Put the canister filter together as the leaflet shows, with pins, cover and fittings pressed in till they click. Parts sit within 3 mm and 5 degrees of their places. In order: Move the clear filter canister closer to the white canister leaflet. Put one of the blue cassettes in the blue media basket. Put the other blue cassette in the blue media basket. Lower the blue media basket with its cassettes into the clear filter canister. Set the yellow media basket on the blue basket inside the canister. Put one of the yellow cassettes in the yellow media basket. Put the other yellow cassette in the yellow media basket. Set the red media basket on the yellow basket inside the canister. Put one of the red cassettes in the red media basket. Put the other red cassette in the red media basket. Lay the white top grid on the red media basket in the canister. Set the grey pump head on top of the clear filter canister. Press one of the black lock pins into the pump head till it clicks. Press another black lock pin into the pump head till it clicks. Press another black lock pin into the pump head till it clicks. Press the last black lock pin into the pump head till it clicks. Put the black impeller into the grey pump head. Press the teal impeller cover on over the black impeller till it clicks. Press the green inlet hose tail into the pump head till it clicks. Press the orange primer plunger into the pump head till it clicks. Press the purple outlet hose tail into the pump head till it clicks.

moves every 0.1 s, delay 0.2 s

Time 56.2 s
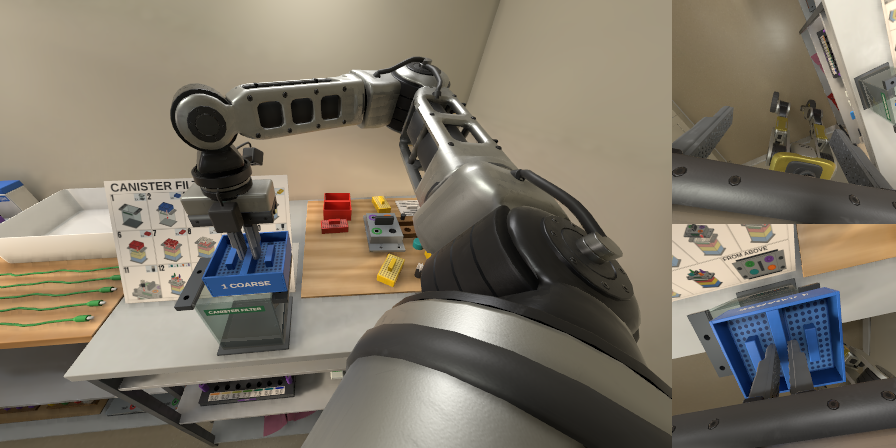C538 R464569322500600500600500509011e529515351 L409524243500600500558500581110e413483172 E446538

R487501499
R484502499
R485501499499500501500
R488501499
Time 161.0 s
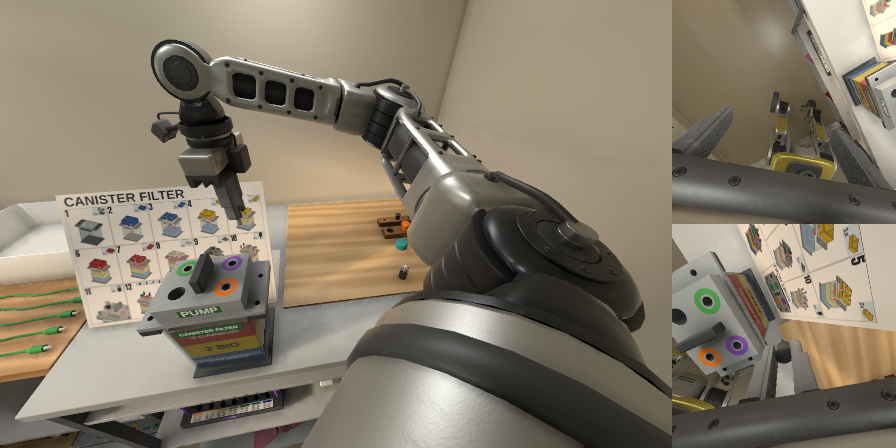C538 R449558335501600500500500600017e517521351 L409524243500600500558500581110e413483172 E446538

R459505462500492500500e455496483
R463515466500492500500e461502483
R473526475500494501500e473509488
R484533484500496501500e486512494
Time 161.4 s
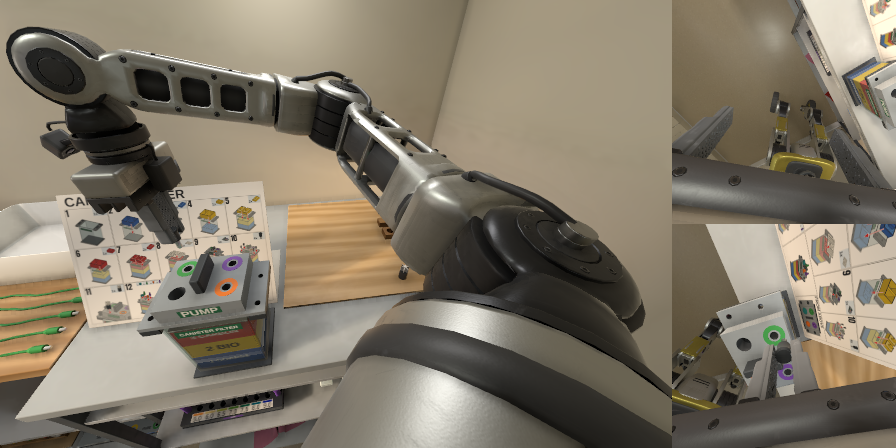C538 R432560318501600500488500599017e497520344 L409525243500600500558500581110e413483172 E446538

R493528493e494511498
R497518498499499500500
R499508500
R500502500
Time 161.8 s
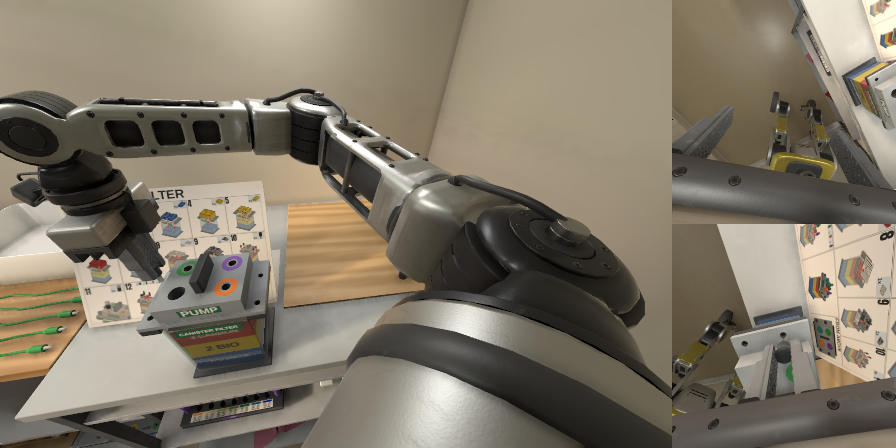C538 R427572313501600500484500599017e492524342 L409524243500600500558500581110e413483172 E446538

hold
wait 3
R501501500
R501503500500499501500
R500507500
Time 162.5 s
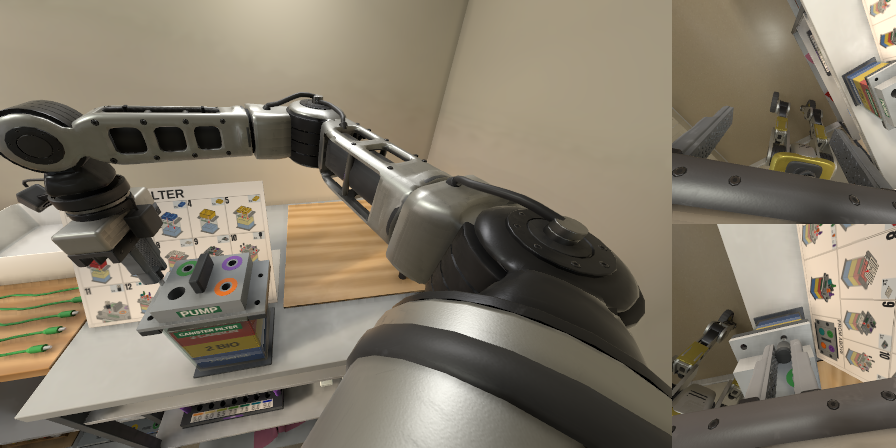C538 R427572313501600500484500599017e492525342 L409524243500600500558500581110e413483172 E446538

R500511500
R500514500
R500514500
R500514500
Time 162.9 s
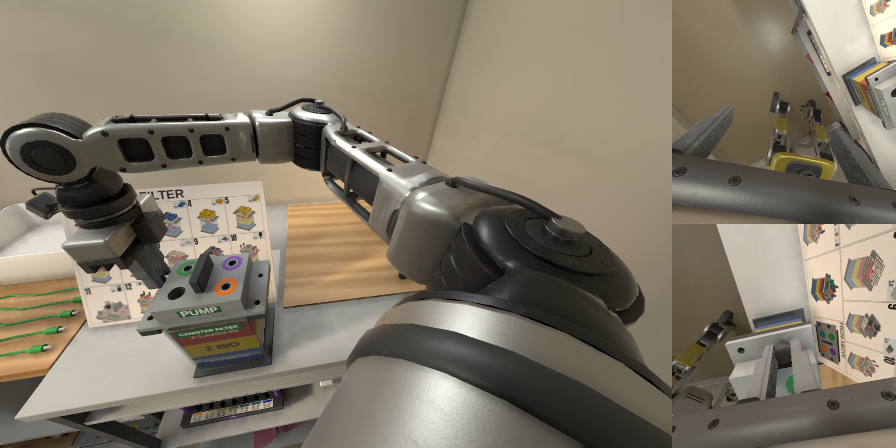C538 R427577313500600500483500598017e493527343 L409524243500600500558500581110e413483173 E446538

R500512500
R500515500500500499500
R500516500
R500516501
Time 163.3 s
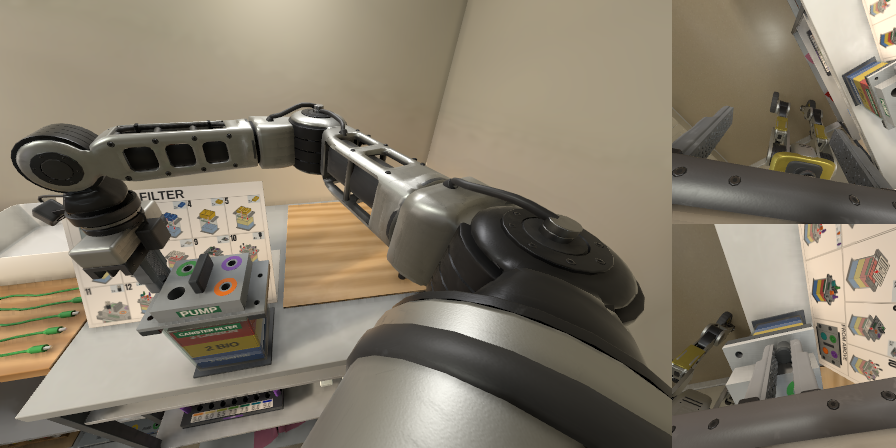C538 R427578313499600500483499598017e492528343 L409524243500600500558500581110e413483173 E446538

hold
hold
R500506500
R501502500500500499511
R501500500
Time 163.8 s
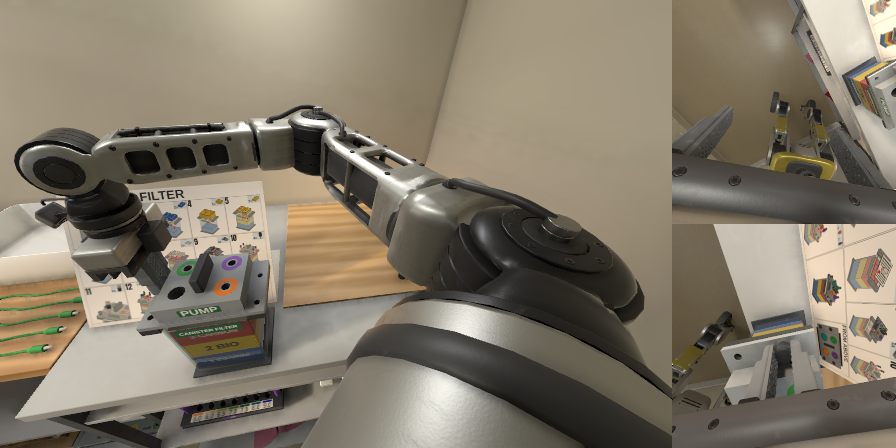C538 R427579313499600500483500599017e492528343 L409524243500600500558500581110e413483173 E446538

hold
hold
R499499500
R499494500
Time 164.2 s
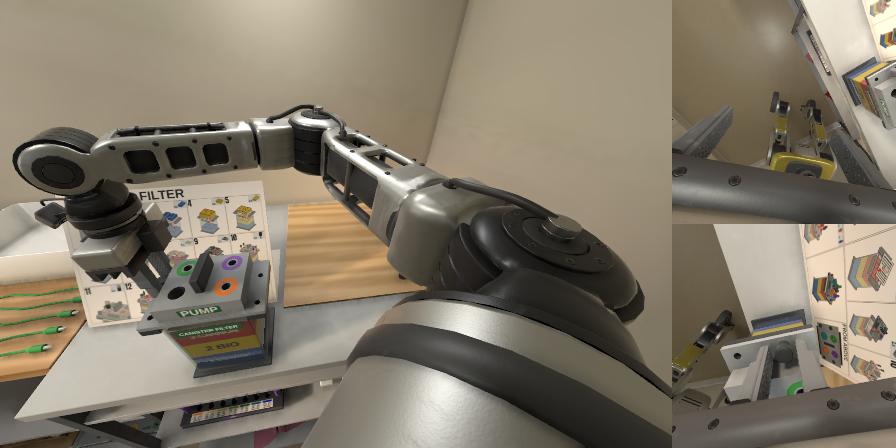C538 R427579313500600500483500598028e493528343 L409524243500600500558500581110e413483172 E446538

R500485501
R503473503
R509465508
R520466520
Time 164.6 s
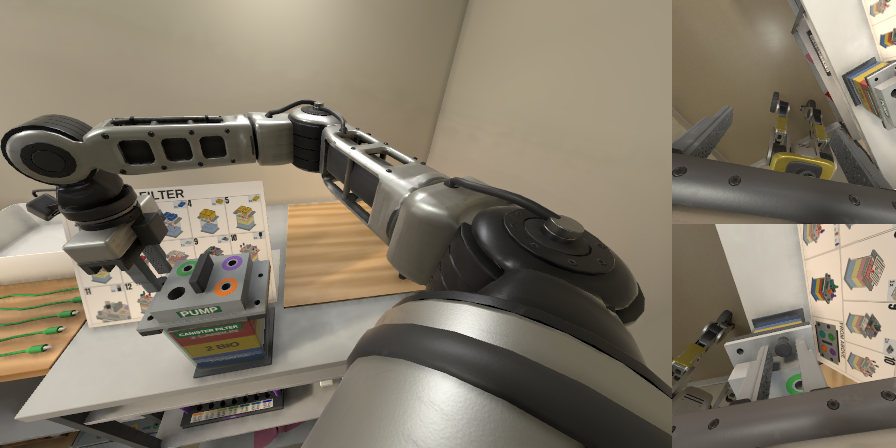C538 R428572314500600500483500598028e493526343 L409524243500600500558500581110e413483172 E446538

R531473531500500500508e534488515
R539484538e544492517
R543494540
R544501540
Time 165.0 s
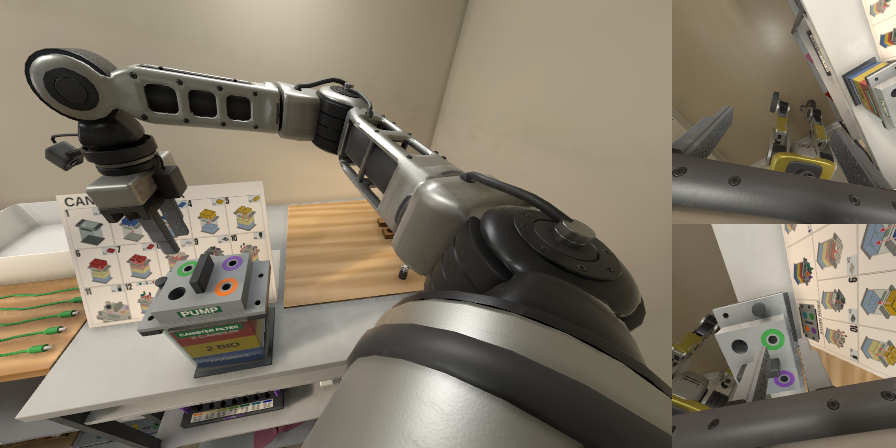C538 R440560326500600500483500598036e507521349 L409524243500600500558500581110e413483172 E446538

R544505540
R545509540
R545511539
R545512538
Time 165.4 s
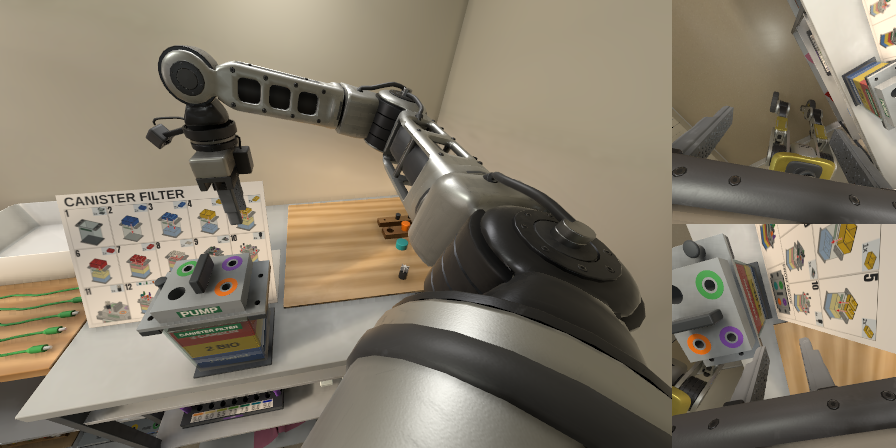C538 R462563346500600500483500598036e529525353 L409524243500600500558500581110e413483172 E446538

R545513537
R546515537
R546517537
R546518536
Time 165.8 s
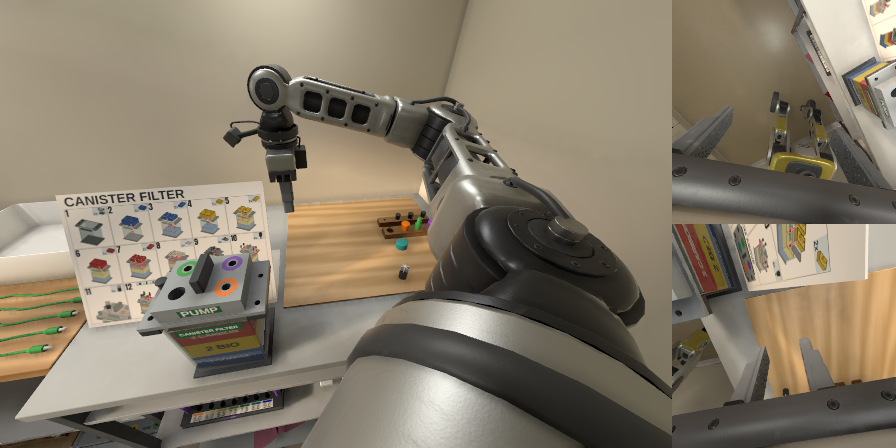C538 R480568361500600500483500598036e550529351 L409524243500600500558500581110e413483172 E446538

R546518535
R545518534
R546519534
R546520534
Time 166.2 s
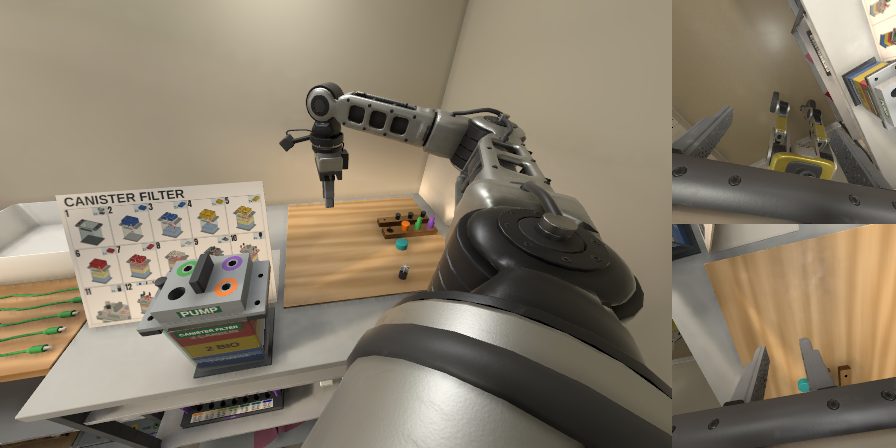C538 R500576376500600500483500598036e565532346 L409524243500600500558500581110e413483172 E446538

R545521534
R545522533
R546522532
R546523532
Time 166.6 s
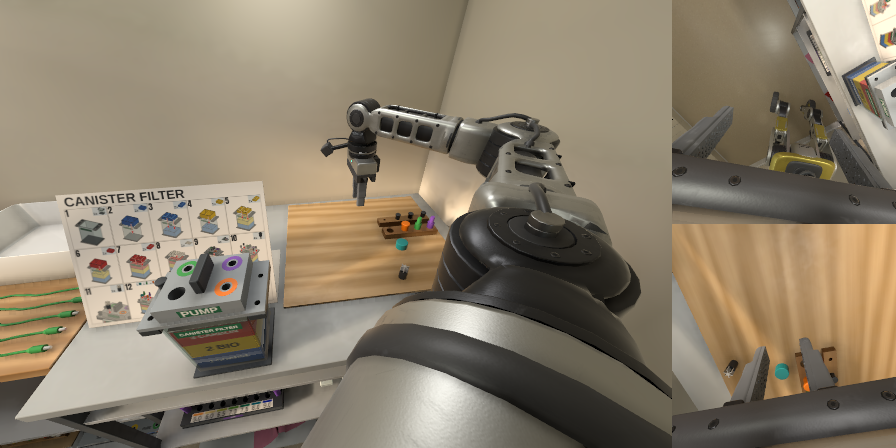C538 R523587393500600500483500598036e572532341 L409524243500600500558500581110e413483172 E446538

R545524532
R544526532
R542528530
R536528526
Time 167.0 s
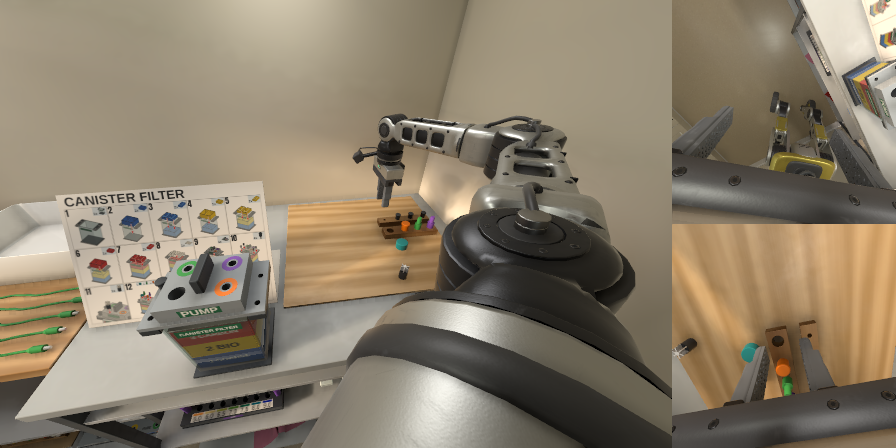C538 R541596406500600500483500599036e572533341 L409524243500600500558500581110e413483172 E446538

R529526521
R518521514
R509515507e489503507
R503508503
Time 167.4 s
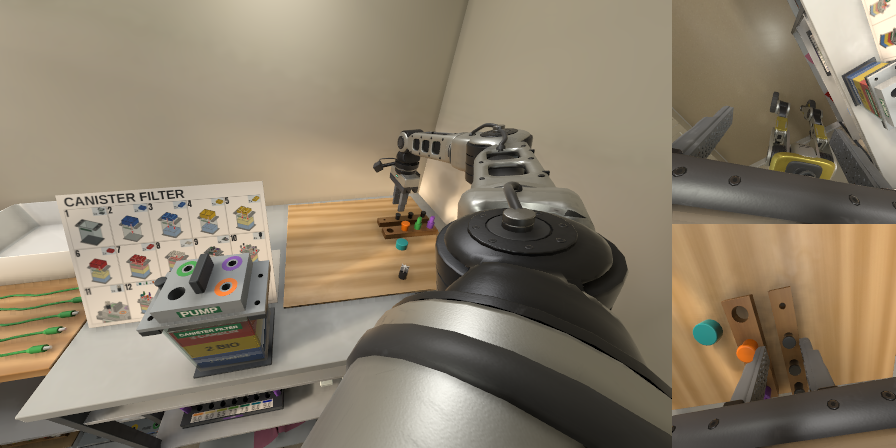C538 R554607415500600500483500598036e565536345 L409524243500600500558500581110e413483172 E446538

hold
hold
hold
R500503499
R500508499
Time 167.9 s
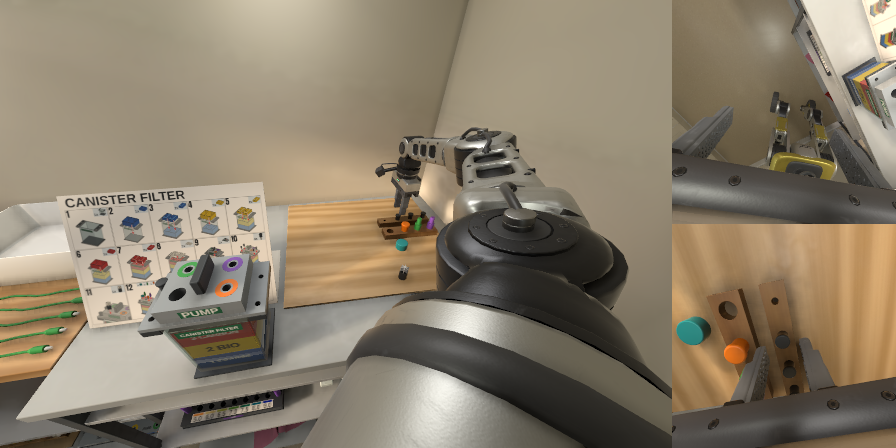C538 R555610416500600500483500598036e563537346 L409525243500600500558500581110e413483172 E446538

R500514499
R499517499
R499514500
R500509500500501500473
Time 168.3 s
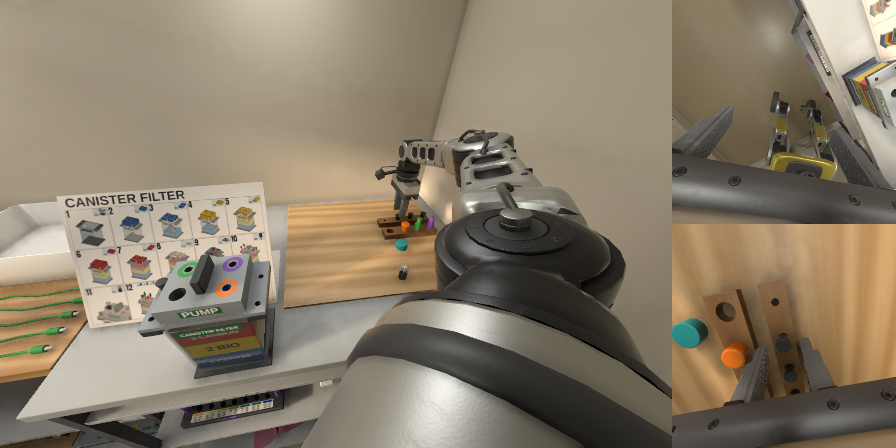C538 R555614415500600500483500598036e562538347 L409525243500600500558500581110e413483172 E446538

R500505500
hold
hold
R500500500
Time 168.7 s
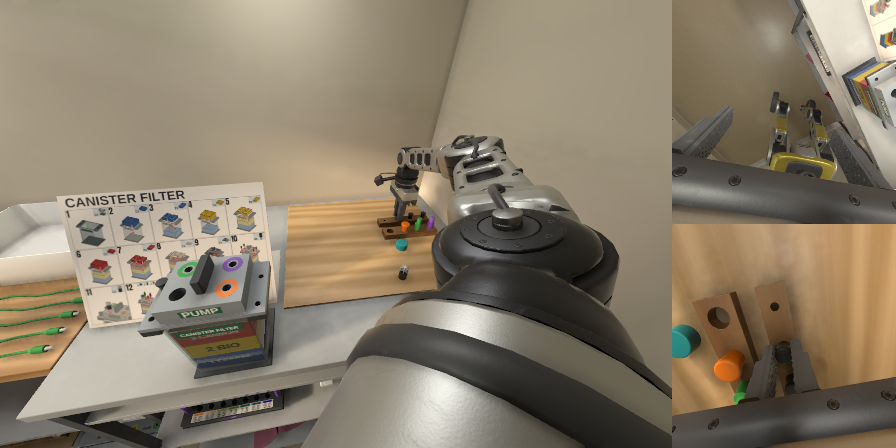C538 R555618415500600500484500599017e561540347 L409525243500600500558500581110e413483172 E446538

R500495500
R499486500
R496472498
R492461495
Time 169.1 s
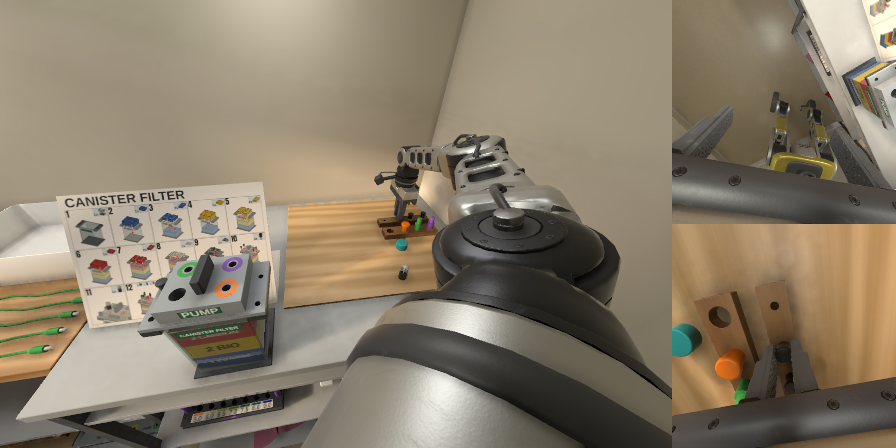C538 R555615415500600500483500599017e562538347 L409525243500600500558500581110e413483172 E446538

R480458488
R468459481
R460464476
R456469473499500500500
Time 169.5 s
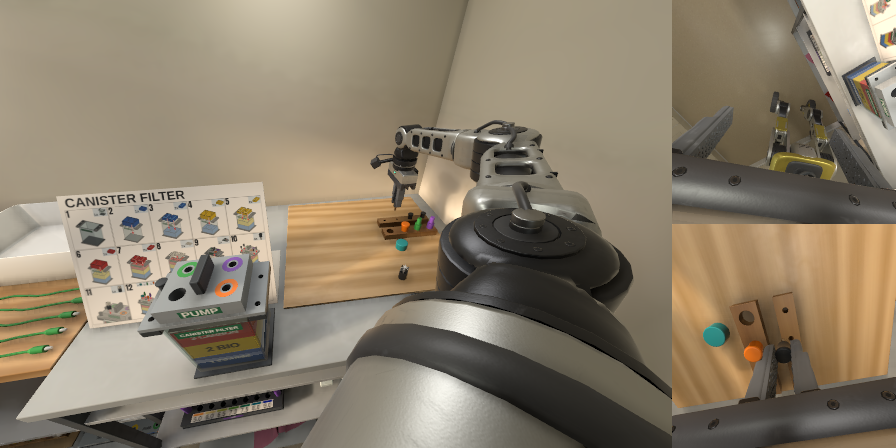C538 R546597410500600501483499599017e570533342 L409525243500600500558500581110e413483172 E446538

R453474472
R451477471
R450480469
R450482468
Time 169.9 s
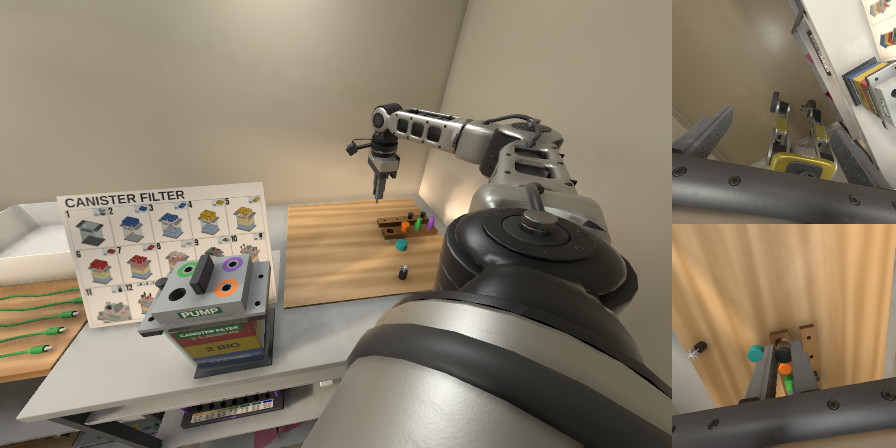C538 R526585398500600501484500599017e571532342 L409525243500600500558500581110e413483172 E446538

R450483468
R450484468
R451485467e476495512 Le501500500
R451485466
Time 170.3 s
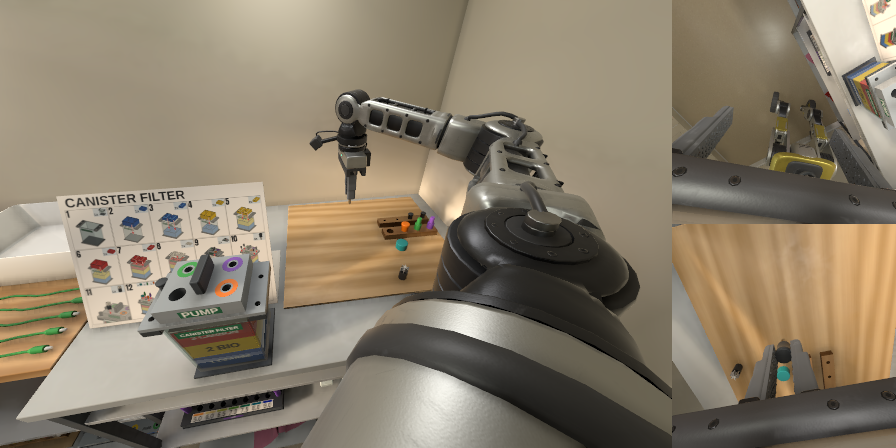C538 R504577384500600500483500599017e564532346 L409525243500600500558500581110e413483172 E446538

R451485466
R451488465
R452488465
R453488464e462490507
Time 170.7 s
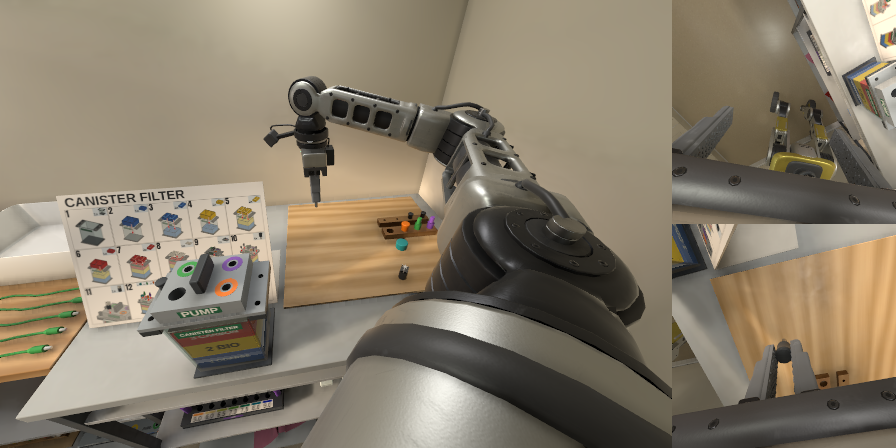C538 R482570368500600500483500599017e551530351 L409525243500600500558500581110e413483172 E446538

R454489462
R454488461
R455489459
R457490458
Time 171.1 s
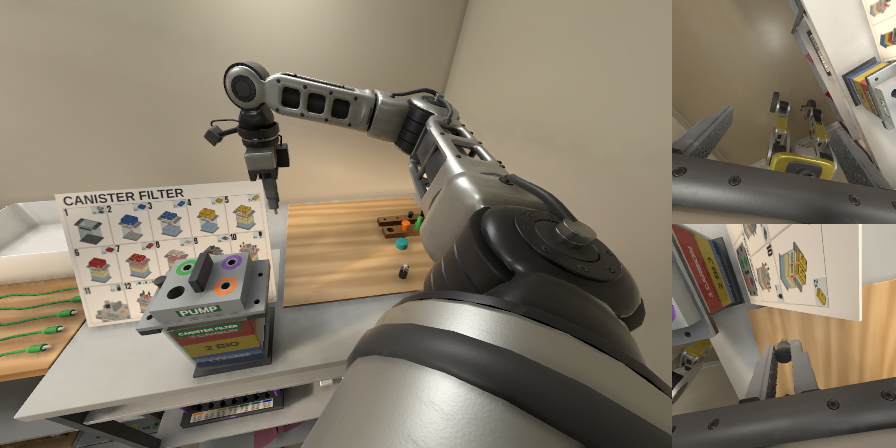C538 R462564352500600500483500599017e532525353 L409524243500600500558500581110e413482172 E446538

R459491456
R462492454e457489490
R465494451
R468497448
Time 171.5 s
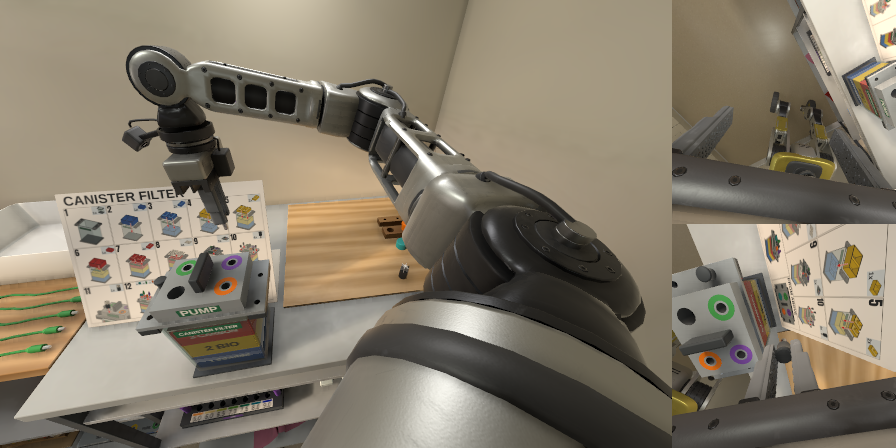C538 R444561332501600500483500599017e511521350 L409524243500600500558500581110e413483172 E446538

R472503447
R478509447
R486519456e475503486
R493526468
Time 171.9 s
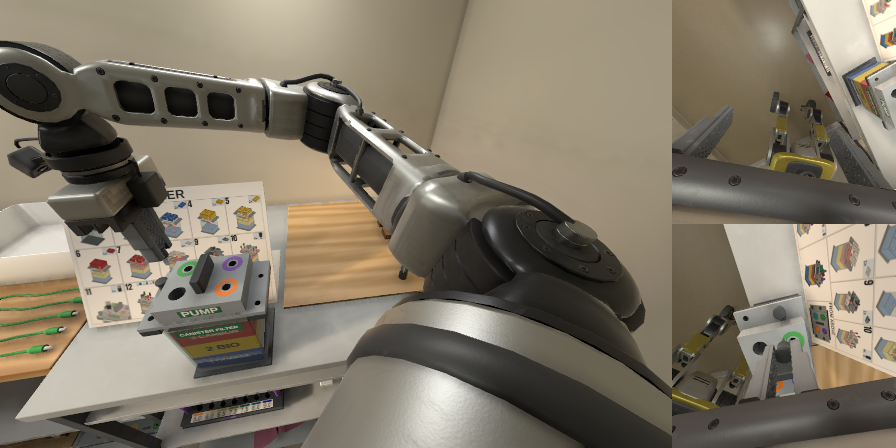C538 R431562308500600500484500599017e493520342 L409525243500600500558500581110e413483172 E446538

R497524483
R500518494
R500509499
hold
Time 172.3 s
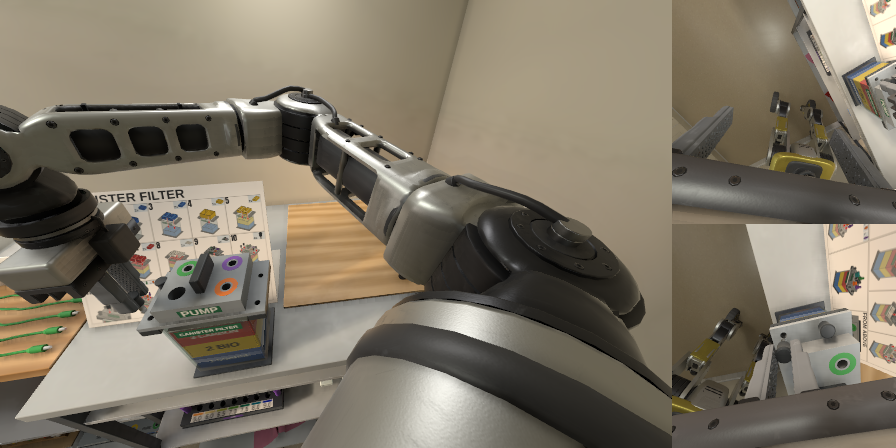C538 R429571299500600500483500599017e489523340 L409524243500600500558500581110e413483172 E446538

R500500501
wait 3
R500501500
R500503500
R500507500
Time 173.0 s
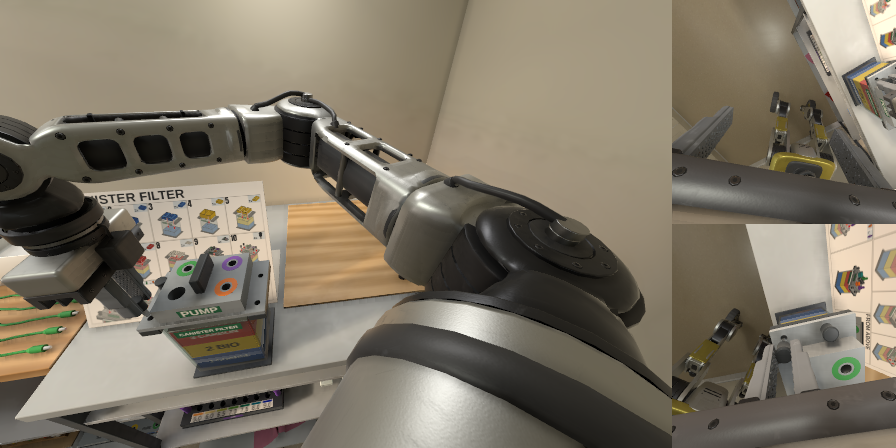C538 R429572299500600500483500599017e489524340 L409524243500600500558500581110e413483172 E446538

R500511500
R500513500
R500514500
R500513500
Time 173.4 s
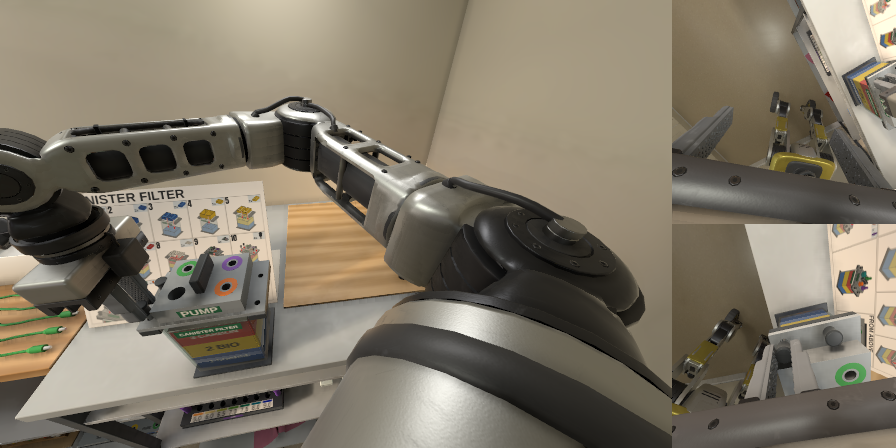C538 R429576299500600500483500599017e489526340 L409524243500600500558500581110e413483172 E446538

R500511500
R500513500
R500512500
R500512500
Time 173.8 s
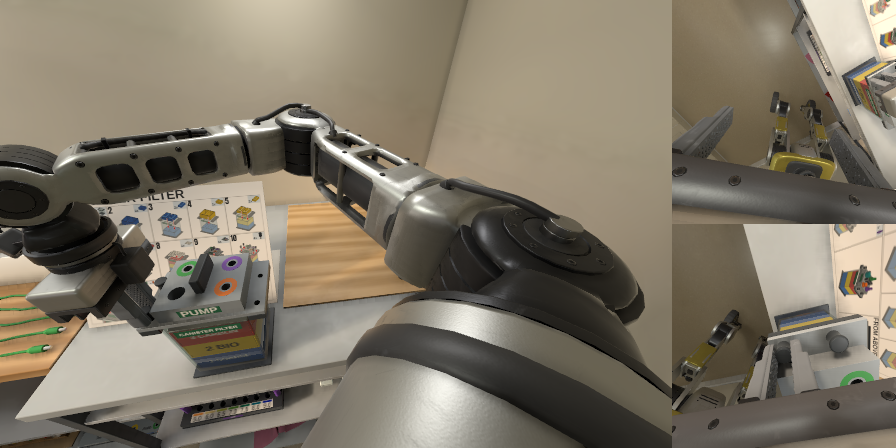C538 R429579300500600500484500599017e488527340 L409524243500600500558500581110e413483173 E446538

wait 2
R500506500
R500501500500499499512
R500500500
hold
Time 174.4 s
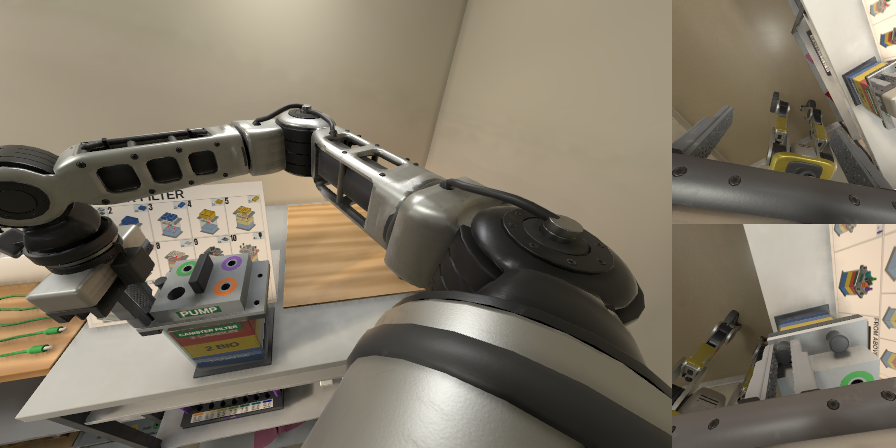C538 R429579299500600500483500599018e489527340 L409524243500600500558500581110e413483172 E446538

hold
R500498500
R500493500
R501485500
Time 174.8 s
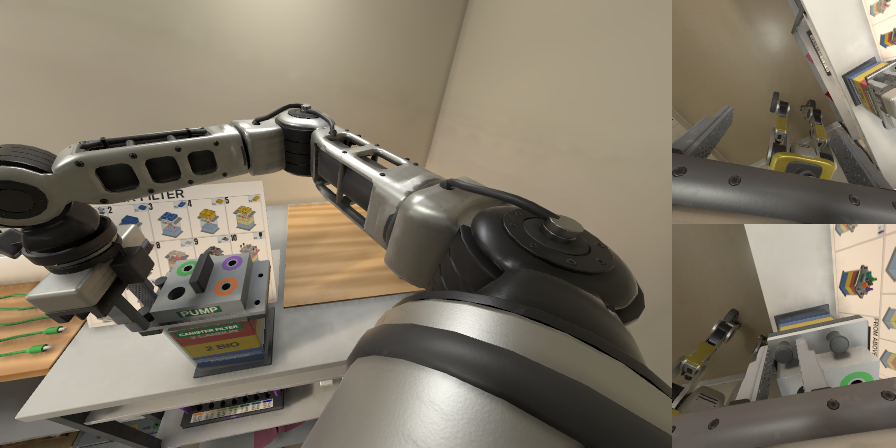C538 R429579299500600500483500598029e489527340 L409524243500600500558500581110e413483172 E446538

R504473503500501500500
R508463508500503501500e511478504
R520464518500505501500e523481511
R533470529500507501507e537489518
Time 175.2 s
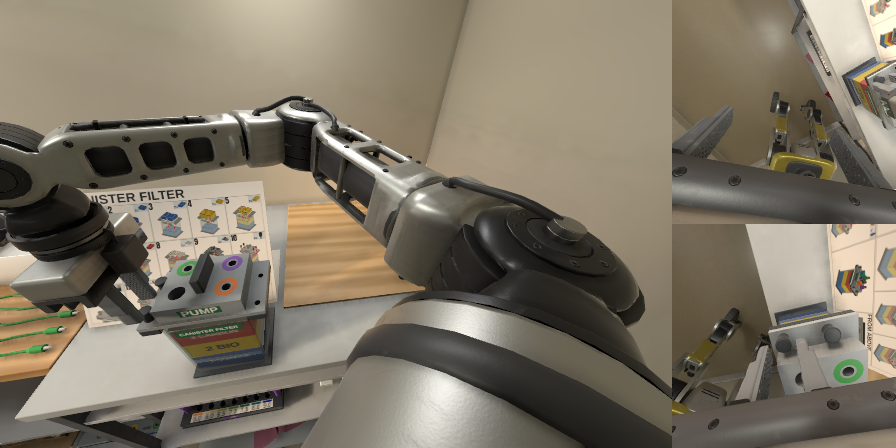C538 R431570300500600500484500599029e491521341 L409524243500600500558500581110e413483172 E446538

R542481536500509501500e548495521
R545491539500509501500
R546499540500510501500
R546504540500510501500
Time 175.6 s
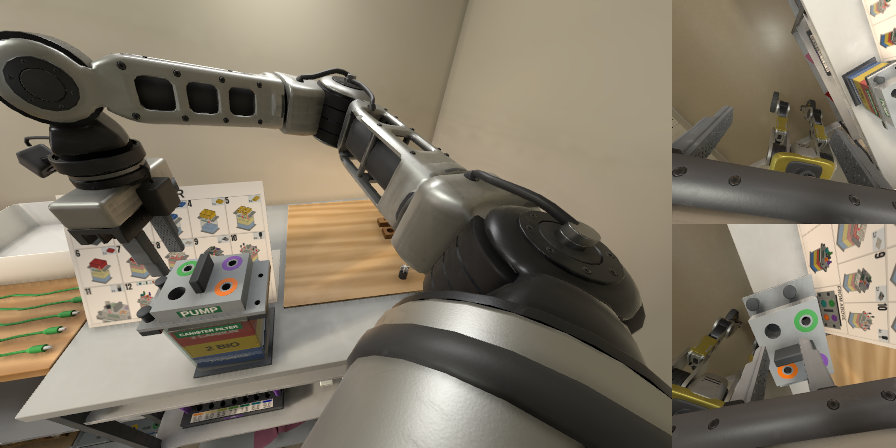C538 R445558313498600500495500600036e511519350 L409524243500600500558500581110e413483172 E446538

R546507540500510501500
R546510540500510501500
R546512539500510500500
R546513539500510501500
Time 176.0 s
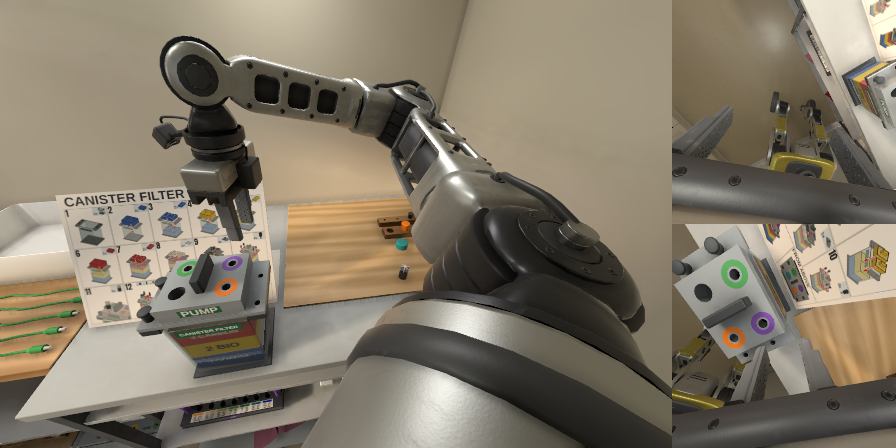C538 R466560331495600500511500599036e538525353 L409524243500600500558500581110e413483172 E446538

R545513539501510501500
R545514539501510501500
R545516539501510501500
R545517539501510501500
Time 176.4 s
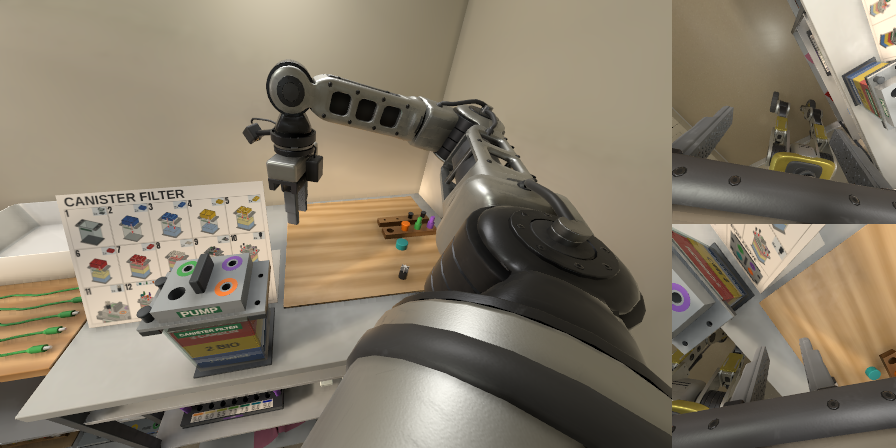C538 R486566349493600502526500597036e562530347 L409524243500600500558500581110e413483172 E446538

R545517538501510501500
R545517538501510501500
R544518538501510501500e523505481 Le500500499
R544519538501510501500e518506484
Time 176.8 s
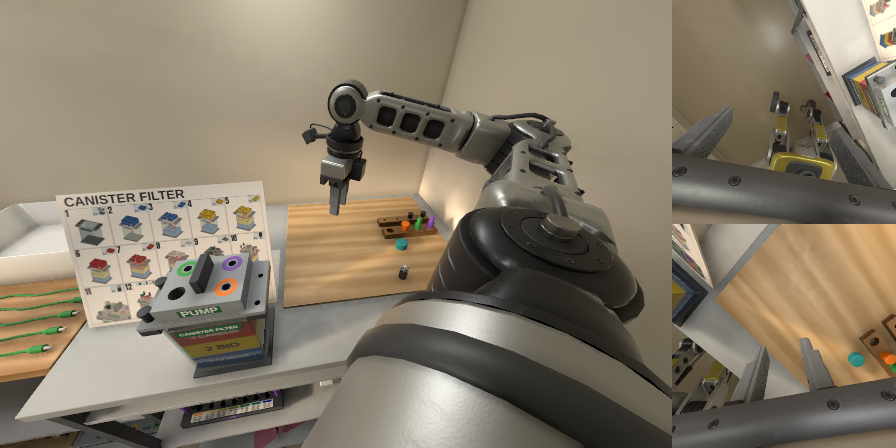C538 R506574366492600504540500592036e578532337 L409524243500600500558500581110e413483172 E446538

R544519538501510501500e514502487
R544520538501510501500e509500490
R544521538501510501500e505501494
R544521537501510501500e502501498
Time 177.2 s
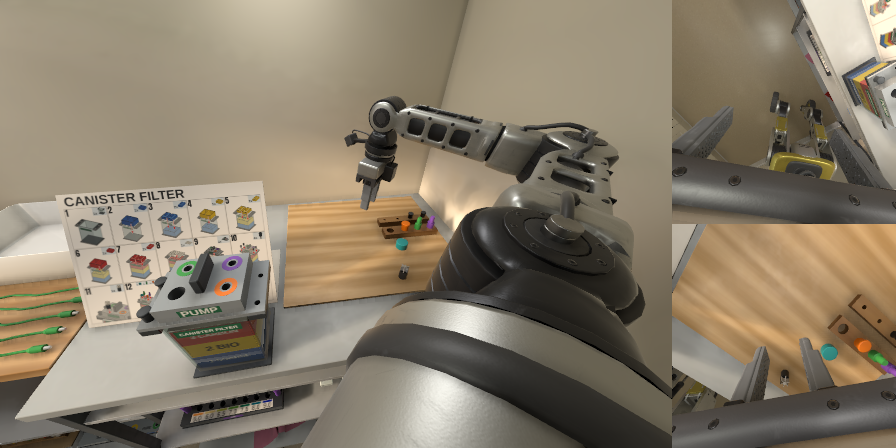C538 R526582383490599506554500584036e584533331 L409524243500600500558500581110e413483172 E446538

R543522537502510501500e499501500
R543524537502510501500
R542525537501510501500
R540527536501510500500
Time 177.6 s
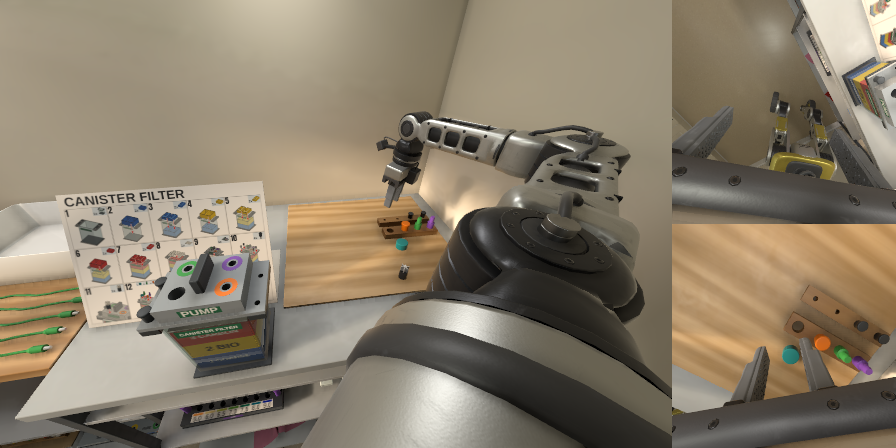C538 R546592399490599509566500575036e584534331 L409524243500600500558500581110e413483172 E446538

R535527531501508500500
R528526526501506501500
R517521517502503500500
R507514510
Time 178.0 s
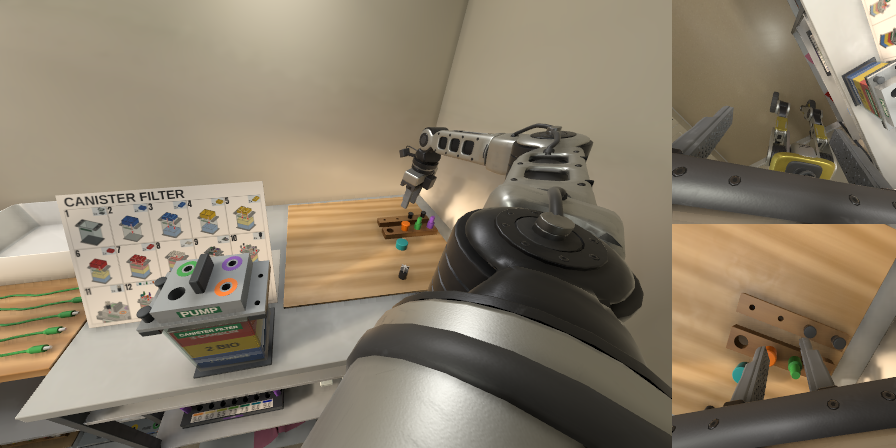C538 R563604414490599510575501566036e575534339 L409524243500600500558500581110e413483172 E446538

R502507504
R500502501500501500500
hold
hold
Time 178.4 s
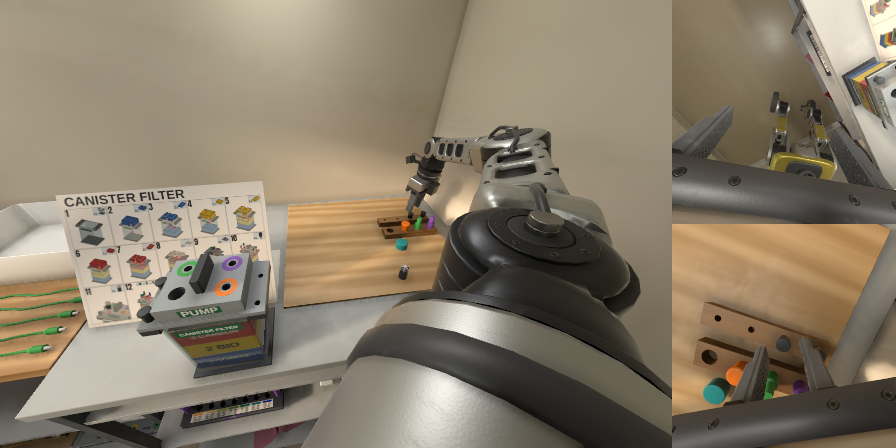C538 R567609417490599512577500564036e572535341 L409524243500600500558500581110e413483172 E446538

R499504500
R499508500
R499514499
R499517499
